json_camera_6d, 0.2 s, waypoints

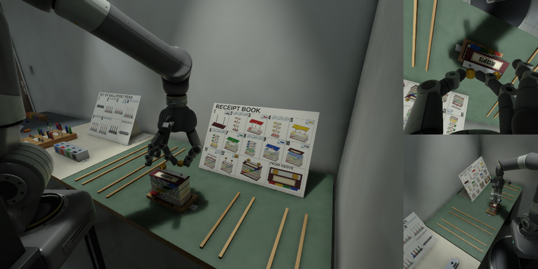R -69 79 633, 1 93 36, -97 -8 24, 19, tips 0 -23 175, 30 95 176, 0 19 177, -30 94 176. Base. Camera 449, -3 -94 -35
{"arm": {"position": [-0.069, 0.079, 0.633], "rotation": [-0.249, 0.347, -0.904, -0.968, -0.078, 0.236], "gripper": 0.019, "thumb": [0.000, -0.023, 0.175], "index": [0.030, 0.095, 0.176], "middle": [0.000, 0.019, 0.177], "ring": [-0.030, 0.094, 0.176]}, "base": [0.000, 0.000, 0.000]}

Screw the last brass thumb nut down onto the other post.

{"arm": {"position": [-0.069, 0.079, 0.633], "rotation": [-0.253, 0.347, -0.903, -0.967, -0.079, 0.241], "gripper": 0.004, "thumb": [0.000, -0.017, 0.174], "index": [0.030, 0.095, 0.176], "middle": [0.000, 0.010, 0.174], "ring": [-0.030, 0.095, 0.176]}, "base": [0.000, 0.000, 0.000]}
